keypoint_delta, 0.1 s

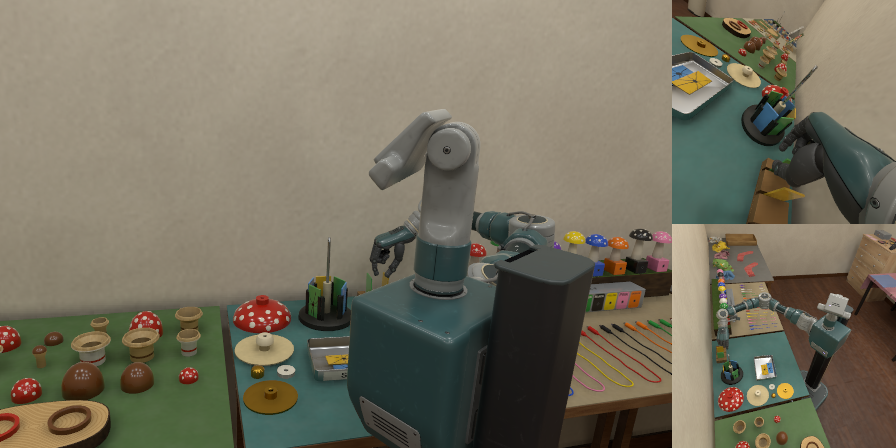R 152 528 1321, -17 98 -5, -98 -18 -13, 7, tips 15 31 124, 16 62 125, 6 44 74, -10 40 66, -22 39 60. Base. Camera 653, 1 29 96, 100 -5 0

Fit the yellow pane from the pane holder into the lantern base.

R504493545511500506519505507t500500500i500500499m500500500r500500499l500500500 B500500500
